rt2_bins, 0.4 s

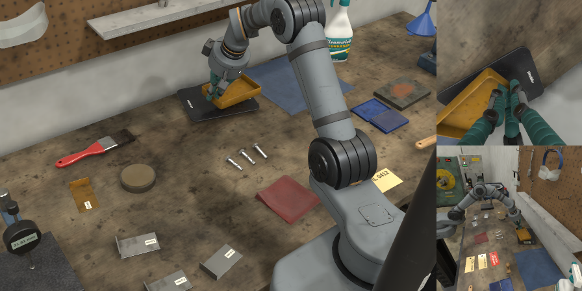R 734 -118 80, 37 0 -93, 0 100 0, 7. Base. Camera -207 590 917, 59 -47 -66, -59 -81 5

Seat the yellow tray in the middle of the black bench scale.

0 166 151 105 128 128 128 243 128 128 128
